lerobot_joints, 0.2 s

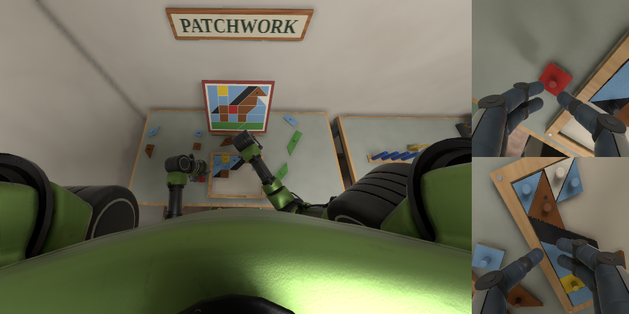R joints -31 -5 108 -25 -81 -130, 419 -60 867, -12 4 -99, -93 35 13, 15, tips 0 -17 146, 12 16 147, -12 15 147. L joints -1 -27 124 30 -85 115, 299 181 858, -8 12 -99, 38 -91 -14, 15, tips 0 17 145, 12 -16 147, -12 -16 147. Torso joints 695. Base. Head -2 69. Camera 87 -2 1674, 36 -1 -93, -4 -100 0
{"right_j1.pos": -30.6, "right_j2.pos": -5.0, "right_j3.pos": 107.6, "right_j4.pos": -25.3, "right_j5.pos": -81.5, "right_j6.pos": -130.0, "right_grip.pos": 12, "right_thumb_x.pos": 0.0, "right_thumb_y.pos": -17.0, "right_thumb_z.pos": 145.7, "right_index_x.pos": 11.5, "right_index_y.pos": 16.0, "right_index_z.pos": 146.6, "right_middle_x.pos": -11.5, "right_middle_y.pos": 15.1, "right_middle_z.pos": 146.5, "left_j1.pos": -0.8, "left_j2.pos": -26.6, "left_j3.pos": 123.7, "left_j4.pos": 29.5, "left_j5.pos": -85.3, "left_j6.pos": 114.7, "left_grip.pos": 12, "left_thumb_x.pos": 0.0, "left_thumb_y.pos": 16.8, "left_thumb_z.pos": 145.4, "left_index_x.pos": 11.5, "left_index_y.pos": -15.8, "left_index_z.pos": 147.0, "left_middle_x.pos": -11.5, "left_middle_y.pos": -15.5, "left_middle_z.pos": 146.7, "t1.pos": 694.6, "forward.pos": 0.0, "left.pos": 0.0, "turn_left.pos": 0.0, "pan.pos": -2.1, "tilt.pos": 68.7}

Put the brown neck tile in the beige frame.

{"right_j1.pos": -33.2, "right_j2.pos": 9.1, "right_j3.pos": 91.6, "right_j4.pos": -31.6, "right_j5.pos": -90.6, "right_j6.pos": -109.1, "right_grip.pos": 12, "right_thumb_x.pos": 0.0, "right_thumb_y.pos": -16.9, "right_thumb_z.pos": 145.7, "right_index_x.pos": 11.5, "right_index_y.pos": 15.9, "right_index_z.pos": 146.6, "right_middle_x.pos": -11.5, "right_middle_y.pos": 15.2, "right_middle_z.pos": 146.7, "left_j1.pos": -0.4, "left_j2.pos": -28.1, "left_j3.pos": 123.8, "left_j4.pos": 30.2, "left_j5.pos": -82.3, "left_j6.pos": 112.8, "left_grip.pos": 12, "left_thumb_x.pos": 0.0, "left_thumb_y.pos": 16.6, "left_thumb_z.pos": 145.4, "left_index_x.pos": 11.5, "left_index_y.pos": -15.7, "left_index_z.pos": 147.1, "left_middle_x.pos": -11.5, "left_middle_y.pos": -14.6, "left_middle_z.pos": 146.0, "t1.pos": 694.6, "forward.pos": 0.1, "left.pos": 0.1, "turn_left.pos": 0.0, "pan.pos": -2.1, "tilt.pos": 68.7}
